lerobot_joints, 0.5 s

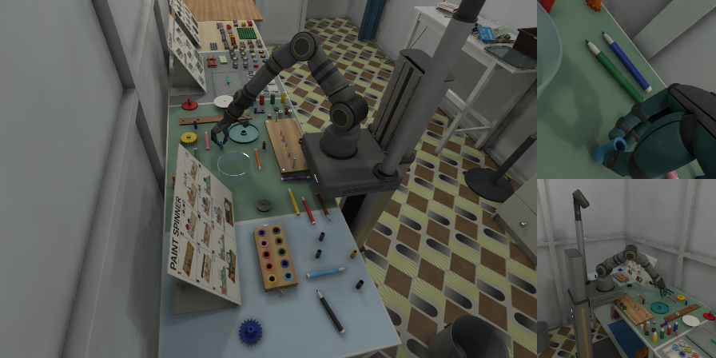R joints 56 47 26 102 45 12 -93, 500 -200 36, 0 0 -100, 99 14 0, 9, tips 13 26 104, 20 47 106, 5 47 105. Torso joints 573. Base. Camera 519 758 858, -16 -65 -74, -98 19 5
{"j1.pos": 56.3, "j2.pos": 47.1, "j3.pos": 26.4, "j4.pos": 102.2, "j5.pos": 45.2, "j6.pos": 12.4, "j7.pos": -92.6, "grip.pos": 11, "thumb_x.pos": 12.7, "thumb_y.pos": 25.9, "thumb_z.pos": 104.3, "index_x.pos": 19.9, "index_y.pos": 47.4, "index_z.pos": 105.6, "middle_x.pos": 5.3, "middle_y.pos": 47.5, "middle_z.pos": 105.4, "t1.pos": 573.3, "forward.pos": 0.0, "left.pos": 0.0, "turn_left.pos": 0.0}

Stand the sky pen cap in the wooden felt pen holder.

{"j1.pos": 52.6, "j2.pos": 36.3, "j3.pos": 23.5, "j4.pos": 106.3, "j5.pos": 43.1, "j6.pos": 19.4, "j7.pos": -86.5, "grip.pos": 0, "thumb_x.pos": 13.6, "thumb_y.pos": 36.8, "thumb_z.pos": 100.6, "index_x.pos": 19.1, "index_y.pos": 41.7, "index_z.pos": 103.3, "middle_x.pos": 5.4, "middle_y.pos": 42.2, "middle_z.pos": 103.1, "t1.pos": 573.3, "forward.pos": 0.2, "left.pos": -0.1, "turn_left.pos": 0.0}
